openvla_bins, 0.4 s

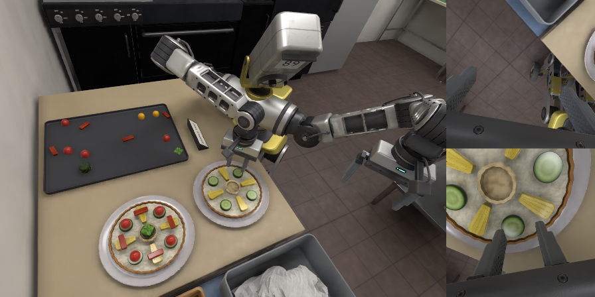R 42 54 787, -13 67 73, -92 -36 16, 39. L 346 98 573, -14 66 74, -83 -48 27, 110. Base. Camera 675, 14 -66 -74

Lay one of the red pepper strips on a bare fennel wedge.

62 98 127 125 144 148 53 128 128 128 128 128 128 255 128 128 128
